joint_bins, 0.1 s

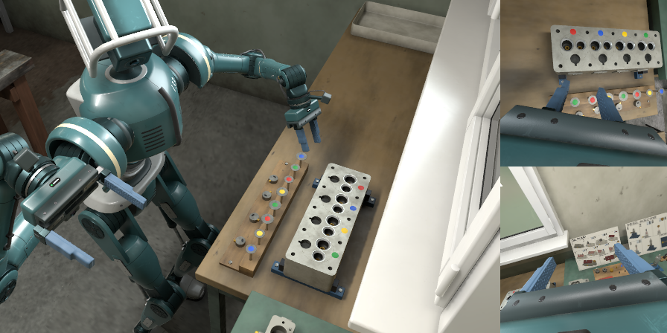R joints 15 80 58 121 -98 92 25, 344 -451 588, 96 -5 -27, -6 -100 -2, 110. L joints 33 59 -23 124 -115 87 29, 453 262 216, 45 -22 -87, -28 -95 9, 51. Torso joints 429. Base. Camera 688 -745 1142, -28 64 -71, 91 42 2

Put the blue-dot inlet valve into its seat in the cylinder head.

128 128 128 128 128 128 128 255 126 132 127 128 127 134 137 119 128 128 128 128
